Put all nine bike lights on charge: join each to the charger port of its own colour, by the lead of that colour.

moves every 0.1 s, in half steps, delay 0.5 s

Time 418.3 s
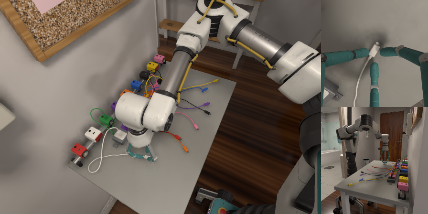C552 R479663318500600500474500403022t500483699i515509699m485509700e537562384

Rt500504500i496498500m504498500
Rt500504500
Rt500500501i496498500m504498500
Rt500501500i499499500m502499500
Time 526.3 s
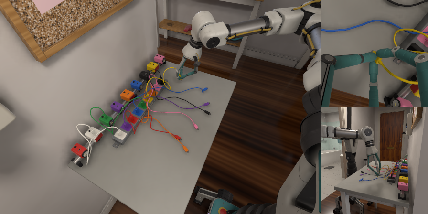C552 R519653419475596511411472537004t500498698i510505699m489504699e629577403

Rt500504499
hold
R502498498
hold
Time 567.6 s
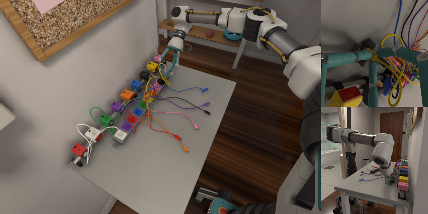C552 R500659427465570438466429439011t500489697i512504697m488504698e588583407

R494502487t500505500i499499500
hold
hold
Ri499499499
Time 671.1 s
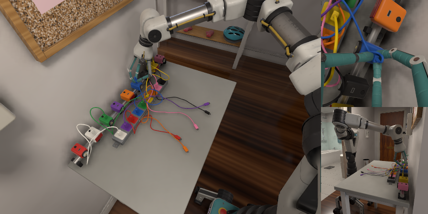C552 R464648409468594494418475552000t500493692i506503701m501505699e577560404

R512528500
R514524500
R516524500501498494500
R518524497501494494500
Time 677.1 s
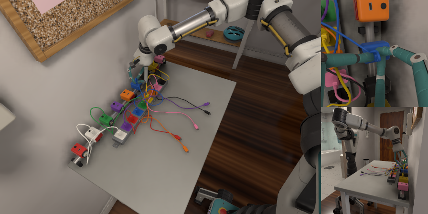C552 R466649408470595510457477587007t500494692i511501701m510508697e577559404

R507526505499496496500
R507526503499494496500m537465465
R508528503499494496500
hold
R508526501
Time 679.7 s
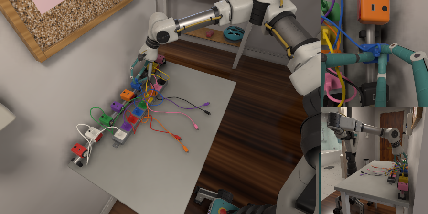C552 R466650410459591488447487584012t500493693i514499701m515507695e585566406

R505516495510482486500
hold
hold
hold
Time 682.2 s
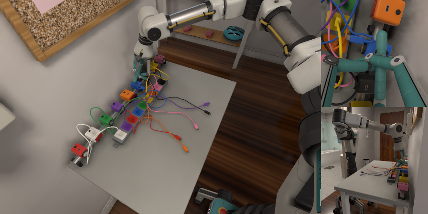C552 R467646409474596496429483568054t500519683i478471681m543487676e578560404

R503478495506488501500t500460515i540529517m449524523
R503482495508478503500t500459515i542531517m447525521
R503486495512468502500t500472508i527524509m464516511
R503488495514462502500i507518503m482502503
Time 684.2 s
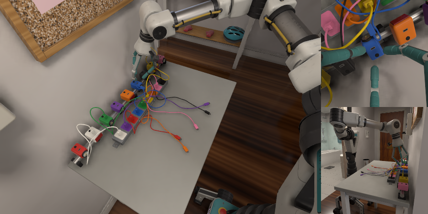C552 R468639407470595502405471489035t500476700i521512700m479512700e582559404

R503492493518458499500
R503492492518458499500
R503492493518458499500
R503492492518458497500
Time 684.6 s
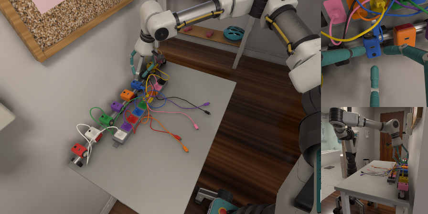C552 R468638407469595504411473462035t500476700i521512700m479512700e582558405

R503492492518458497500
R501492492518458497500e502498500
R503492492518458497500e504496499
R503492492518458497500e504494499
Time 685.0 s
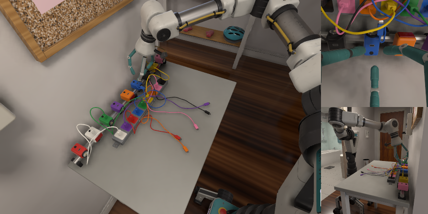C552 R469637406468595506424478439035t500476700i521512700m479512700e584558405

R503494492520458497500
R503492492520458497500
R503494492520458497500
R503494492518460497500
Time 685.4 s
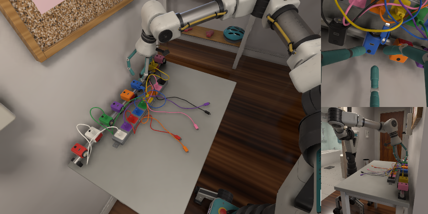C552 R469636406468594508442487420035t500476700i521512700m479512700e584558405

R503494492518460497500
R503494490518460497500
R503494490520458495500
R503496490520458495500e504496499
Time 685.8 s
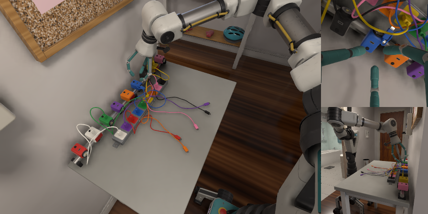C552 R469635405467594510464497407035t500476700i521512700m479512700e585557405

R503496490520458495500
R503496490520458495500
R504498489520460495500
R504500489520460495500
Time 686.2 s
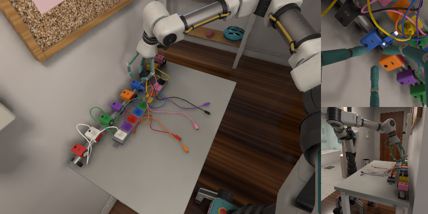C552 R469635404465593512487508401035t500476700i521512700m479512700e586558405

R504500489520460495500
R503502490520458495500
R503502492519458493500
R503504492521460493500e502496500
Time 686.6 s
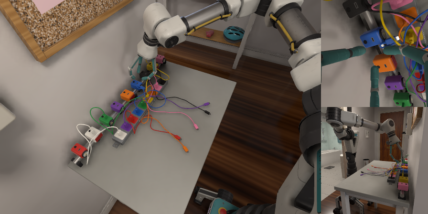C552 R470634403465592514512519403035t500476700i521512700m479512700e586557405

R503504492521460493500
R501504490521460495500
R501504494516468496500
hold
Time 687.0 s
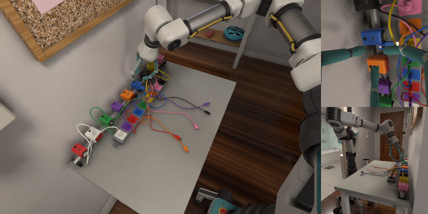C552 R470635401464592516536530411035t500476700i521512700m479512700e587557405

hold
hold
hold
R501500496508488497500
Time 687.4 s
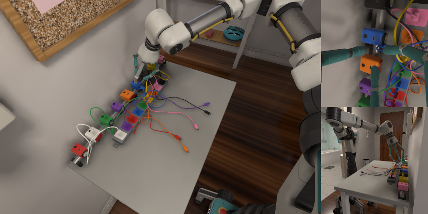C552 R470636401463591518557538427035t500476700i521512700m479512700e587557405

R501504496514474496500
R501506494517466493500
R501508494517466493500
R501508496514472496500
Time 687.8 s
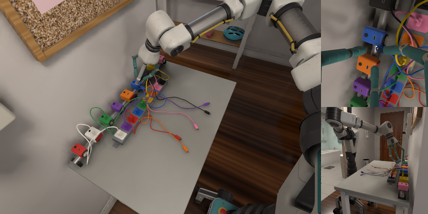C552 R470637401463591519563540433035t500476700i521512700m479512700e587557405

R501508496510480497500
R502504498506488497500
hold
hold
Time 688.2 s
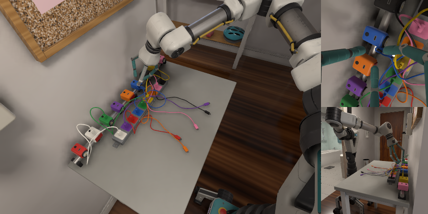C552 R470638400462590520572542446035t500476700i521512700m479512700e587557405

R502498498
hold
hold
hold
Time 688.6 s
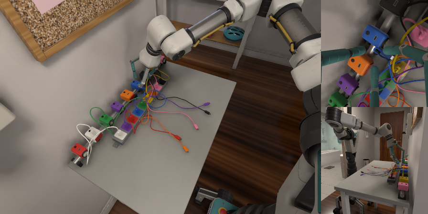C552 R470639400462590520579543457035t500476700i521512700m479512700e587558405

R502506498t500501500m500499500
R502516498e498504500
R502530498
R500538498
R501542496
R502538498
R502528498500500502500i499500500
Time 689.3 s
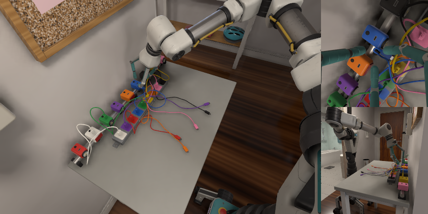C552 R470639400462590521579543457035t500476700i521512700m479512700e587558405

R500518498
hold
hold
hold
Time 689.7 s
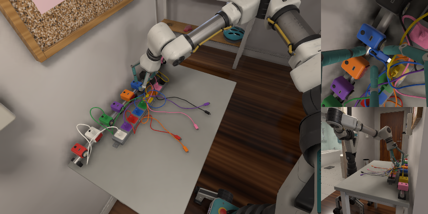C552 R471646400462590521579543457034t500477700i521512700m479512700e586560405

R501498496t500503500i497498500m503498500
Rt500506500i495497500m508496500
Rm505497500
Rt500506500i495498500m505497500
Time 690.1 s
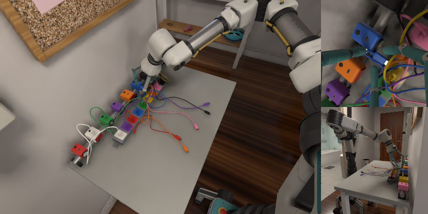C552 R471650400461590521579544457034t500477700i520512700m479512700e585562406

Rt500505500i495498500m504498500
Rt500505499i494497498m507496498
Rt500508497i488494495m513493495
Rt500499500i497499499m502500499
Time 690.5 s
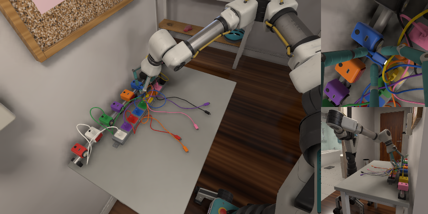C552 R471650400461590521579544457024t500482700i517509700m484509700e585562406

Rt500498501i497500500
Rt500501500i496499499m504499499
Rt500507498i490496497m510495497
Rt500505499i492497498m508496498
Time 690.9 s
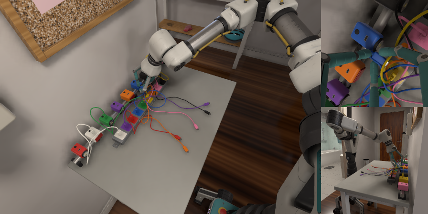C552 R471650400461590521579544457014t500488699i514507699m488506699e585562406

Rt500502499i494498498m506497498
Rt500502499
hold
hold
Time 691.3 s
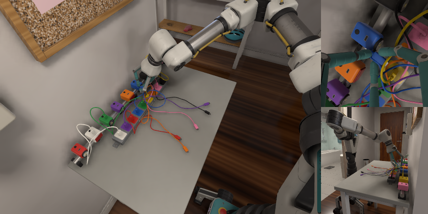C552 R471650400461590521579544457014t500489699i514506699m488506699e585562406

R500492500
R498486500
R496478501
R494472499
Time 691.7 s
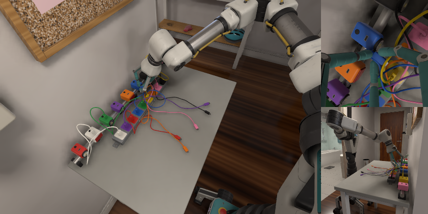C552 R471650400461590521579544457012t500489699i514506699m489505699e585562406

R495466497
R497460494t500501500
R499458492e501480496
R499458492
R501462490
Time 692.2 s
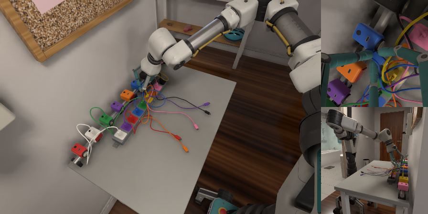C552 R470649401461590521579544457011t500491698i514506699m489504699e585561406

R503466490m504500499
R503472490t500499500i496499499m503500500
R503476492m502501500
Rt500499501i497499500
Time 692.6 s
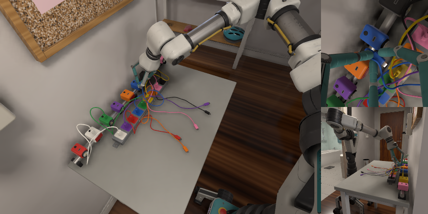C552 R469643400461590521579544457010t500491698i513506699m490503698e586559405

Rt500499501
Ri497499499
hold
hold
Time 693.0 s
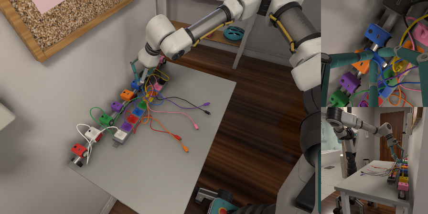C552 R470637399461590521579544457010t500491698i513506699m490504699e586556405

R508492489
R517488477m502501500
R527486464500496498500
R534486453501490496500
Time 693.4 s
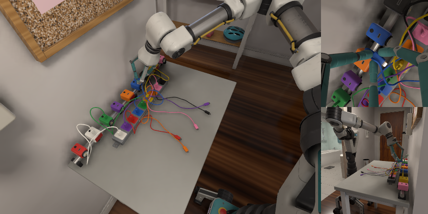C552 R470636399461590521579544457011t500490699i513507700m489504699e586556404

R536488442501482494500
R537488434499474494500
R536492430499470492500e524494500
R534494428499466492500e520492499
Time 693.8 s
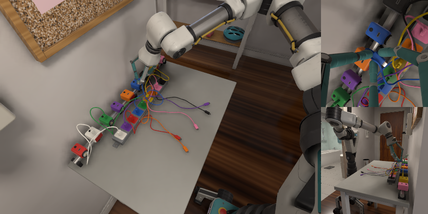C552 R471635398461590521579544457011t500490699i513507700m489504699e587556405

R528498429499464492500
R524502430497464494500
R522504430497462494500
R520506432497462494500
